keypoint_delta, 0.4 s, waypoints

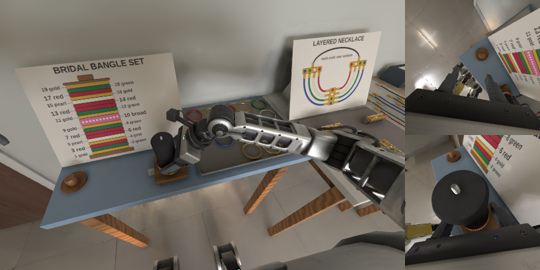R -106 391 258, -71 71 0, 0 0 100, 79. L -410 225 162, 0 100 0, 56 0 83, 60. Base. Head -11 48. Camera 452, 0 75 67, 100 0 0

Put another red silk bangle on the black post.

R535496510501500499501500499 B500500500
